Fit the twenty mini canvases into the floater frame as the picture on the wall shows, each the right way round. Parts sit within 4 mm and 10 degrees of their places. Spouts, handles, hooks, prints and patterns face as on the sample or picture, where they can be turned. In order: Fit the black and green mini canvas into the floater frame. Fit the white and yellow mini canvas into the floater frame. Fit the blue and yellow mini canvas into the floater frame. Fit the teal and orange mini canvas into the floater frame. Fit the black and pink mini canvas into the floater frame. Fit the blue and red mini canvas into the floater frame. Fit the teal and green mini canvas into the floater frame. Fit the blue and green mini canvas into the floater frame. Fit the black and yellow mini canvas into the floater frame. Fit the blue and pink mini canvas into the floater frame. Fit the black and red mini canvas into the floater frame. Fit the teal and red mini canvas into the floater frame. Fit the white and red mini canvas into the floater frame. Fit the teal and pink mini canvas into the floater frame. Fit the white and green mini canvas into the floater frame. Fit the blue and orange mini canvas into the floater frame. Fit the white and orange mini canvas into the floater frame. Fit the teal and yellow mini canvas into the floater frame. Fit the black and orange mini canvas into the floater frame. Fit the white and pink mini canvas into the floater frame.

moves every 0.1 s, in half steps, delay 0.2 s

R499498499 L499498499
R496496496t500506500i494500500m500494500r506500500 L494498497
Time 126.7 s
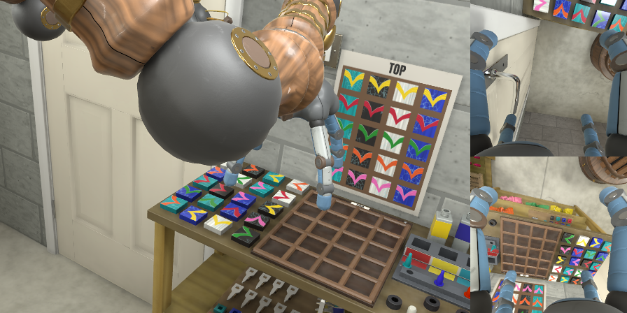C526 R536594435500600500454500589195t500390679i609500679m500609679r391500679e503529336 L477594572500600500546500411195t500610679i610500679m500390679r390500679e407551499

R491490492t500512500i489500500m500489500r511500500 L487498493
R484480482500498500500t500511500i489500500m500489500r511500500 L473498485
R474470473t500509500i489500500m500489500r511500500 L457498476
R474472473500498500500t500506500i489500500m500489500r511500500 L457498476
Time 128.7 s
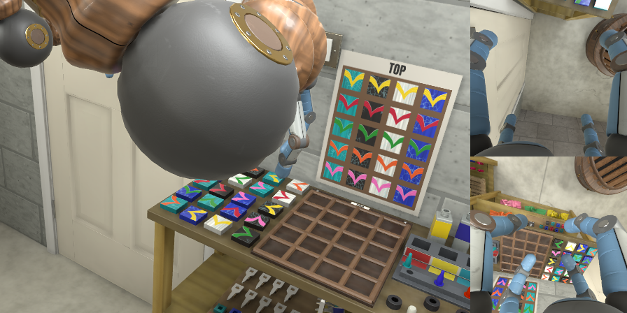C526 R522579420501600500450500587078t500446679i543500679m500543679r457500679e504521318 L453593559501600500546500411195t500610679i610500679m500390679r390500679e408558471

R465478464501496501500t500513500i494500500m500494500r506500500e511462461 L444500469e514498450
R466482466t500512500i497500500m500497500r503500500e505472466 L445498471e511496456
R472488471500498500500t500503499i492500498m500492498r508500498 L454498476e512496464
R480494481499498501500t500501500i499500500m500499500r501500500 L468500484e509496478
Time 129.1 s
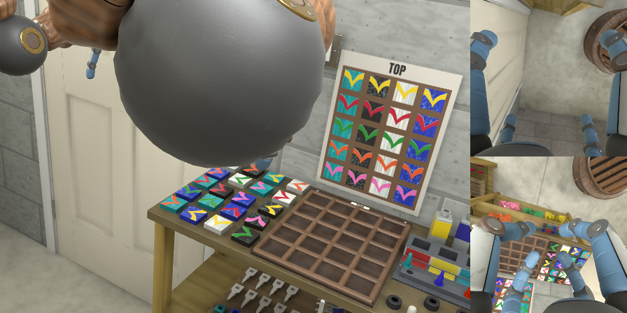C526 R515574412501600501448500585051t500464679i534500679m500534679r466500679e505515309 L440593552501600500546500411195t500610679i610500679m500390679r390500679e409559460

R488496492t500502499i497500499m500497499r503500499 L483500492e508496491
R496498499t500510497i490500496m500490496r510500496 L493500499e507496498
Rt500500501i502500501m500502501r498500501 Le507498501
Rt500499501
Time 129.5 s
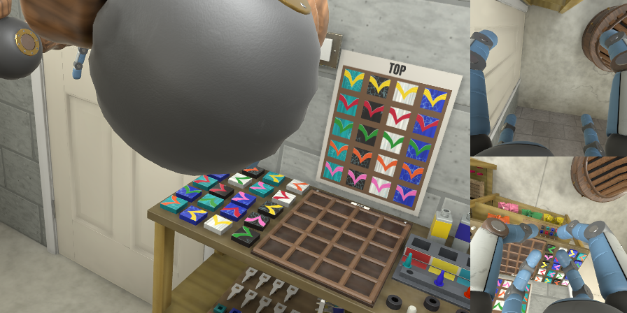C526 R513574410500600500447500585039t500469677i527500676m500527676r473500676e504515307 L437593551500600500546500411195t500610679i610500679m500390679r390500679e409559457

R496498499t500497502
hold
Ri501500500m500501500r499500500
R494498500 L494500500
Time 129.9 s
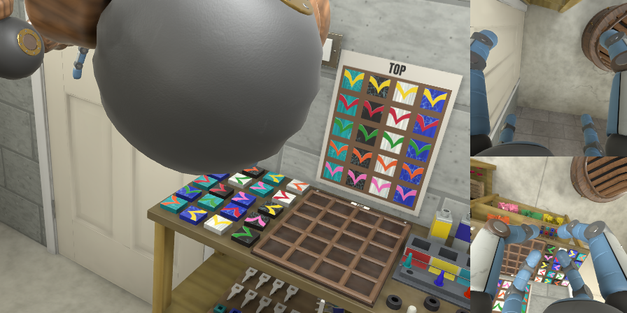C526 R513574410500600500447500585048t500466679i534500679m500533679r467500679e504515307 L437593551500600500546500411195t500610679i610500679m500390679r390500679e410559457

R494498500 L494500500
hold
L497498500
hold
hold
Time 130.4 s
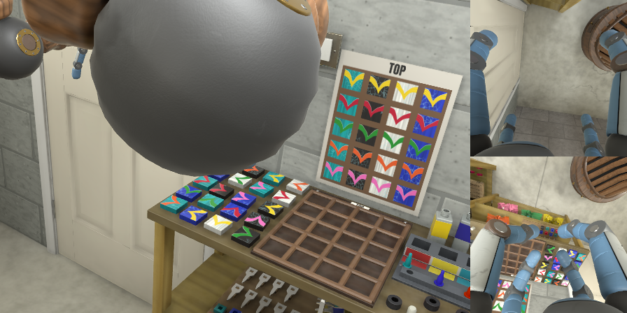C526 R512574410500600500447500585048t500466679i534500679m500534679r466500679e504515307 L437593551500600500546500411195t500610679i610500679m500390679r390500679e409559457

B503499504
B510498515
B519496531
B528494545
B536493555
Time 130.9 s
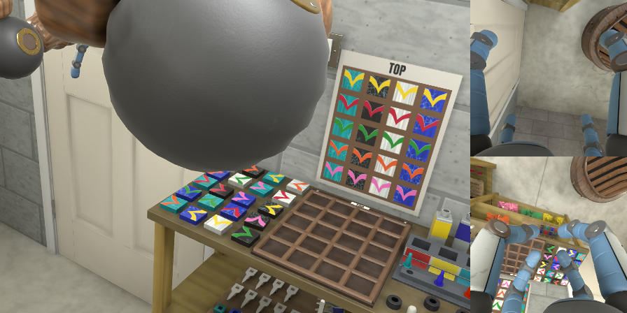C526 R515573417500600500443500582048t500466679i534500679m500534679r466500679e511515314 L433593554500600500550500414195t500610679i610500679m500390679r390500679e411559460

B541493563
B543493567
B543493567
B540493564
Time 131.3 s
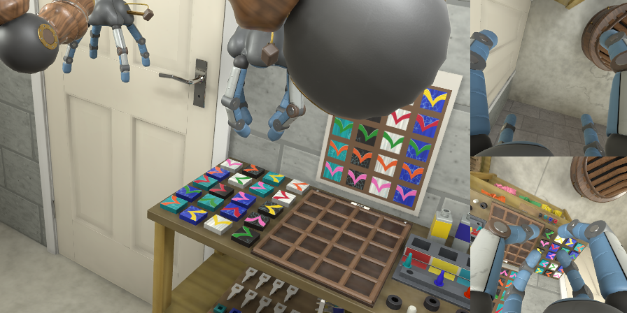C526 R526574450499600500429500570048t500466679i534500679m500534679r466500679e540515347 L420594569500600500565500424195t500610679i610500679m500390679r390500679e415559472

B535493558
B529494547
B521496534
B512498519
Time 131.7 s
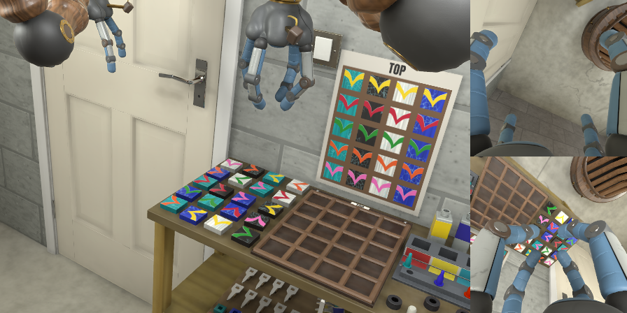C526 R529574478500600500419500558048t500466679i534500679m500534679r466500679e561515382 L405594579500600500577500436195t500610679i610500679m500390679r390500679e415559483

hold
hold
R496496496
hold
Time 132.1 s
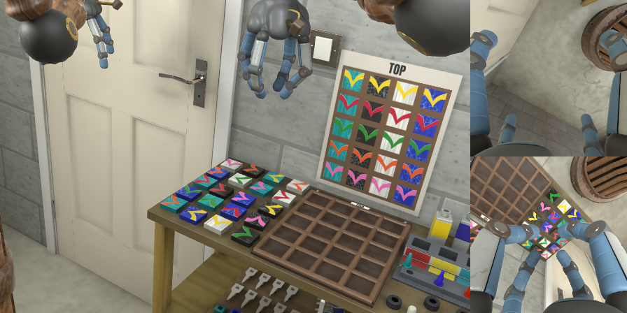C526 R528574486500600500416500554048t500466679i534500679m500534679r466500679e565515389 L400593582500600500580500440195t500610679i610500679m500390679r390500679e415559485

hold
hold
hold
hold
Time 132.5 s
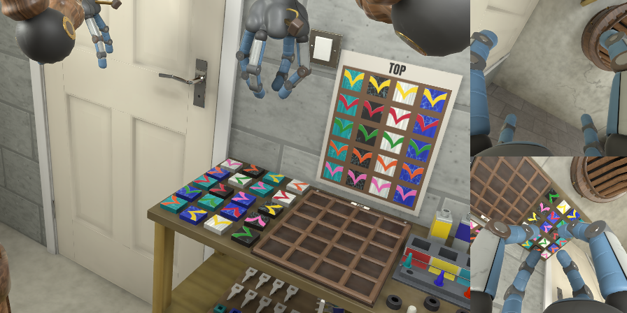C526 R529574487500600500416500554048t500466679i534500679m500534679r466500679e565515390 L400593582500600500580500440195t500610679i610500679m500390679r390500679e415559485

hold
hold
R497502500 L499504499
R497512500e500512506 L500514500e504510504
